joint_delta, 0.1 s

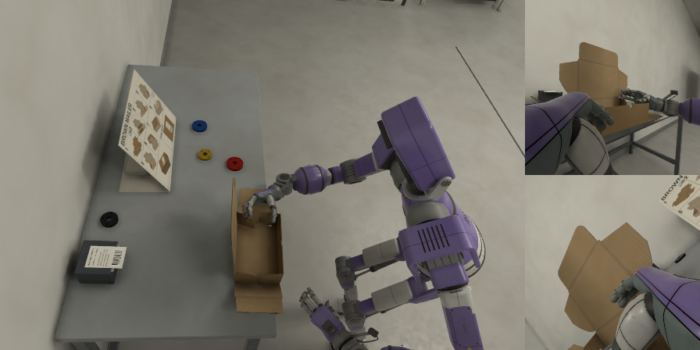R joints 39 27 -16 88 136 -40 -28, 532 -83 878, 4 100 2, 95 -5 29, 74, tips 16 2 125, 21 91 125, 4 92 125, -13 91 121. L joints -5 57 9 114 139 -43 -58, 347 205 833, -1 -79 -62, -81 37 -46, 85, tips 15 3 124, 21 -97 126, 4 -97 125, -13 -97 121. Torso joints 374. Base. Camera 684 690 2054, -11 -63 -77, -99 4 11

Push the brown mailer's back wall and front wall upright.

R499496502497501497496501t496499500i500499500m500500500r500500500 L462376578447540444541501t500500501i500499500m500500500r500500500 T499 B500500500
